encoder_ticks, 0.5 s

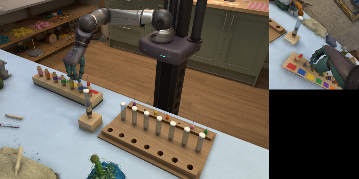R joints 68 92 102 105 -106 69 29, 577 -85 130, 0 0 -100, 99 16 0, 7, tips 15 36 125, 24 58 125, 7 58 125, -10 41 66, -21 39 60. Torso joints 760. Base. Camera 1062 639 666, -63 -52 -58, -64 77 1
2819,3094,3210,3242,838,2837,2381,7,15,36,125,24,58,125,7,58,125,-10,41,66,-21,39,60,760,0,0,2048

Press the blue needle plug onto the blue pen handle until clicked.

2819,3094,3210,3242,838,2837,2381,0,16,47,121,23,52,124,6,52,124,-10,41,64,-21,40,58,760,0,0,2048
